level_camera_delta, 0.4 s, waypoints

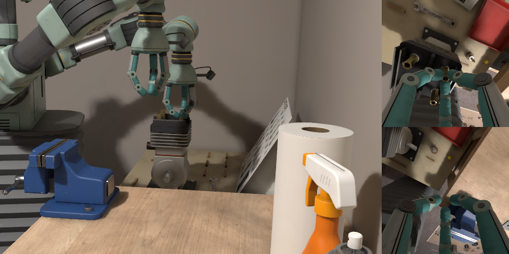R -95 145 1118, 0 100 0, -10 0 -100, 16, tips 0 -16 147, 14 9 147, -14 8 146. L -23 243 1333, 1 100 1, 73 0 -68, 6, tips 0 12 144, 10 -6 143, -9 -6 143. Base. Camera 494, 1 21 98, 100 -3 0

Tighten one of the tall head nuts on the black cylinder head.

R500500500500500500499t500500500i500500500m500500500 L501502501500532501511t500479486i473515478m526516478 B500500500
